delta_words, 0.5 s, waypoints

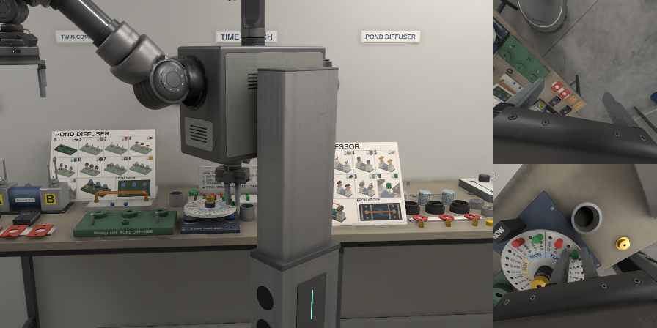R -48 508 1578, 0 100 1, 94 0 -35, 23. L -584 107 1229, 0 100 0, -76 0 -64, 110. Base. Camera 587, 0 23 97, 100 0 0

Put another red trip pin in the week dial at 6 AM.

R left 30 up 53 away 38 cw 3 L right 0 B500500500
